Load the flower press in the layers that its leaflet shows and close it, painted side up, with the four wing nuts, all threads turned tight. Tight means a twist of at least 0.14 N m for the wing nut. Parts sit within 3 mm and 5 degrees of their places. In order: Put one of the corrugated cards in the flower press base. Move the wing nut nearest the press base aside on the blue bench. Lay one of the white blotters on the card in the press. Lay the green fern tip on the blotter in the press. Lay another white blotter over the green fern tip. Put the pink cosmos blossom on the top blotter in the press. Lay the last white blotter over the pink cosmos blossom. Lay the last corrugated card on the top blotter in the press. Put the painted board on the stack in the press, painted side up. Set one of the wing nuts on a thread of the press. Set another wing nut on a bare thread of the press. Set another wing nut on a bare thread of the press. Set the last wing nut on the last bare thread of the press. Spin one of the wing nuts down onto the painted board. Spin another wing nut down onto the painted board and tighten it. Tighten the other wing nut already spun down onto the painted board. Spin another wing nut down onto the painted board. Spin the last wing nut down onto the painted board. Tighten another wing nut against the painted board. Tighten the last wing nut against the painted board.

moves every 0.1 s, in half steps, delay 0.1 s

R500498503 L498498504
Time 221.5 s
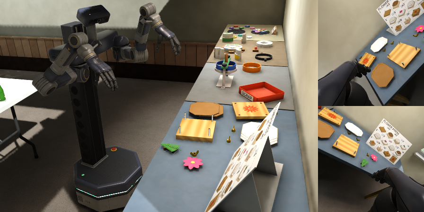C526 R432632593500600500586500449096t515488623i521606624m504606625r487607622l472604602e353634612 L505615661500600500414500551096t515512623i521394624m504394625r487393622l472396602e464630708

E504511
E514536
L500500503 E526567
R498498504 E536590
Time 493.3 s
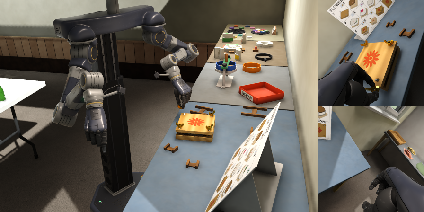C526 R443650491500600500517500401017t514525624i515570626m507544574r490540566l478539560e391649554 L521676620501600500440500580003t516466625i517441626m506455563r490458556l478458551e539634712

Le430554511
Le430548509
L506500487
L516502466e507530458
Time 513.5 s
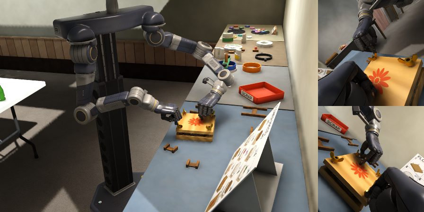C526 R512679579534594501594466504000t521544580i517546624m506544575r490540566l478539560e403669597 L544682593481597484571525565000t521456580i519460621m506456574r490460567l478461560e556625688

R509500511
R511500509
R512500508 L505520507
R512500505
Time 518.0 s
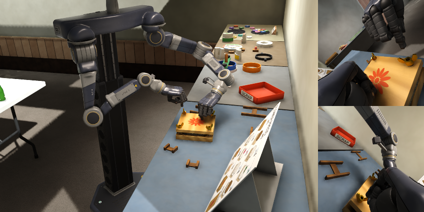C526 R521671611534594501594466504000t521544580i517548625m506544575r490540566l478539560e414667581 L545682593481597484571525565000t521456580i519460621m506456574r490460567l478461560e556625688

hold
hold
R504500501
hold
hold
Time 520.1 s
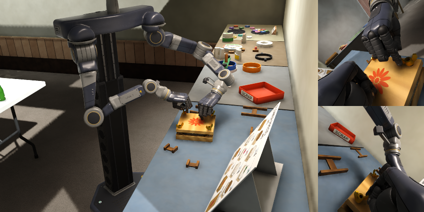C526 R526678607534594501594466504000t521544580i517549625m506544575r490540566l478539560e416666579 L545682593481597484571525565000t521456580i519460621m506456574r490460567l478461560e556625688

R462500520
R477500536i500498499
R495500543i500498499
R516502540i500499500
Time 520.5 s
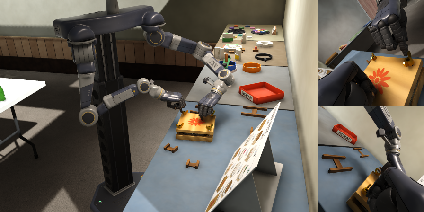C526 R519678611534594501594465504000t521544580i517547624m506544575r490540566l478539560e408669589 L545682593481597484571525565000t521456580i519460621m506456574r490460567l478461560e556625688

R534502528
R542500509
R542498488
R529500469
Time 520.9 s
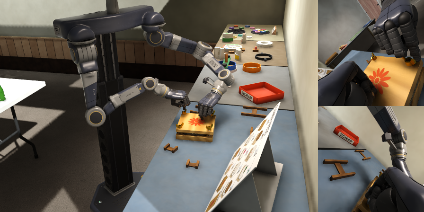C526 R526678616534594501594466504000t521544580i518545624m506544575r490540566l478539560e417667582 L545682593481597484571525565000t521456580i519460621m506456574r490460567l478461560e556625688

R511500459i500503501
R488502458
R472500468
R462502486i499502500e453514534
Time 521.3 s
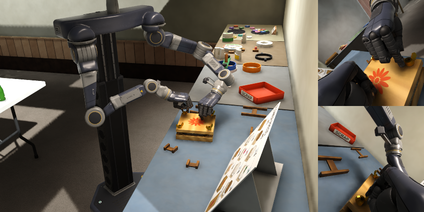C526 R527679608534594501594466504000t521544580i517549625m506544575r490540566l478539560e417666579 L545682593481597484571525565000t521456580i519460621m506456574r490460567l478461560e556625688

R458500506i499501500e453514549
R467498527i499502500
R482498540
R502502544i500498500
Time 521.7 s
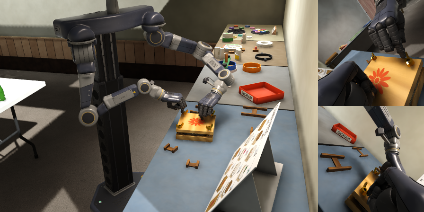C526 R519679610534594501594466504000t521544580i516553626m506544575r490540566l478539560e408669589 L545682593481597484572525565000t521456580i519460621m506456574r490460567l478461560e556625688

R522502539i500496499
R537502524
R544500501i500497499
R538498480i500499500
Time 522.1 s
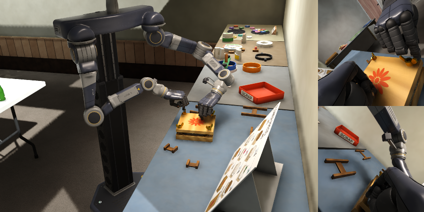C526 R524679616534594501594466504000t521544580i517547624m506544575r490540566l478539560e414667584 L545682593481597484571525565000t521456580i519460621m506456574r490460567l478461560e556625688

R524500465i500499500
R504500459i500498499
R486500461i500501500
R474500475
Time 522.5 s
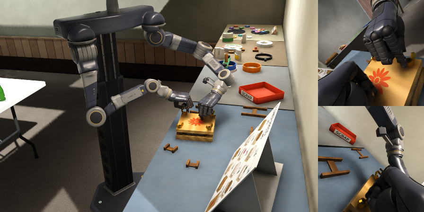C526 R528679609534594501594466504000t521544580i518545624m506544575r490540566l478539560e418665579 L545682593481597484571525565000t521456580i519459621m506456574r490460567l478461560e556625688

R470502493i500499499
R473500504i500498499
R482500509i500497499
R492500506e493502505
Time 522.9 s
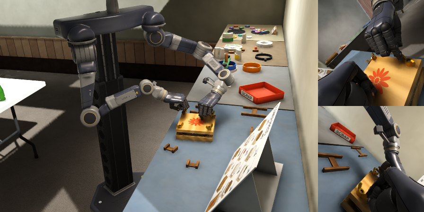C526 R522679607535594501594465504000t521544580i517547624m506544575r490540566l478539560e411668585 L545682593481597484571525565000t521456580i519459621m506456574r490460567l478461560e556625688

Ri501496499
R499500502i501495498
Ri501494497
Ri501494497
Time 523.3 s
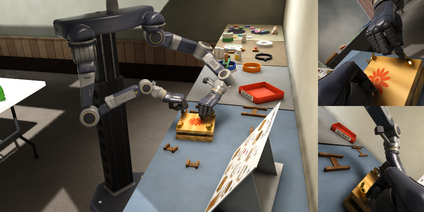C526 R522679608534594501594466504000t521544580i518545623m506544575r490540566l478539560e410668586 L545682593481597484571525565000t521456580i519460621m506456574r490460567l478461560e556625688

R497500503i501495498
R495500506
R494500508502502501500i501496499
R492500509
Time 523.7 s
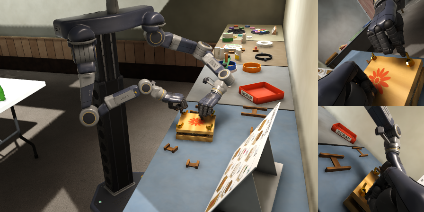C526 R521679608534594501594466504000t521544580i519541622m506544575r490540566l478539560e409668587 L545682593481597484571525565000t521456580i519460621m506456574r490460567l478461560e556625688

R494498510
R495498512i500497498
R497500513i499497498
R497500513
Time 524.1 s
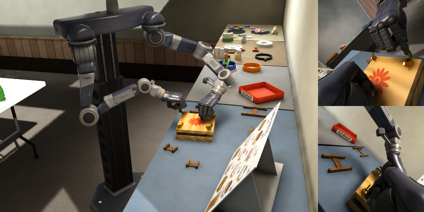C526 R520679610534594502594466503000t521544580i519543623m506544575r490540566l478539560e408669589 L545682593481597484571525565000t521456580i519460621m506456574r490460567l478461560e556625688

R500500513t500501500i500498499
R502500513i500499499 Li500502499
R504500511i500500499
R505502512i499500500
